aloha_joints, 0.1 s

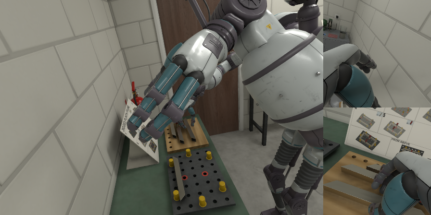R joints 27 65 -38 120 46 -47 53, 559 -256 916, -2 35 -94, 100 4 -1, 32, tips 21 32 153, 34 84 155, 9 85 154. L joints 66 51 -14 114 16 -107 104, 708 501 1462, 81 -5 -59, -9 -99 -5, 119, tips 21 14 152, 30 -130 154, 6 -130 154. Torso joints 556. Base. Camera 676 799 1596, 3 -90 -44, -98 7 -19
[1.147, 0.884, -0.244, 1.991, 0.282, -1.874, 1.824, 1.00, 0.021, 0.014, 0.152, 0.030, -0.130, 0.154, 0.006, -0.130, 0.154, 0.465, 1.130, -0.666, 2.095, 0.797, -0.826, 0.928, 0.27, 0.021, 0.032, 0.153, 0.034, 0.084, 0.155, 0.009, 0.085, 0.154, 0.556, 0.000, 0.000, 0.000]

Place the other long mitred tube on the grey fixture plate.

[1.147, 0.884, -0.244, 1.991, 0.282, -1.874, 1.824, 1.00, 0.021, 0.013, 0.152, 0.030, -0.130, 0.154, 0.006, -0.130, 0.154, 0.460, 1.126, -0.668, 2.089, 0.789, -0.819, 0.928, 0.27, 0.022, 0.032, 0.153, 0.034, 0.084, 0.155, 0.009, 0.085, 0.154, 0.556, 0.000, 0.000, 0.000]
